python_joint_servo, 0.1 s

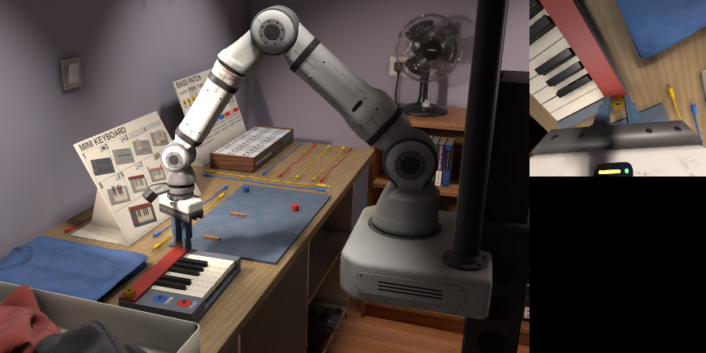R joints -8 43 105 0 32 122, 585 70 60, 0 0 -100, 91 -41 0, 23. Torso joints 518. Base. Camera -66 1389 718, 30 -90 -32, -95 -32 0
arm.servo_j([-0.135, 0.747, 1.832, -0.004, 0.563, 2.129])
arm.gripper.move(0.023)
torso.move(0.518)
base.move(0.000, 0.000, 0.000)

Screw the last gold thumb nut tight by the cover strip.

arm.servo_j([-0.135, 0.745, 1.833, -0.004, 0.563, 2.153])
arm.gripper.move(0.000)
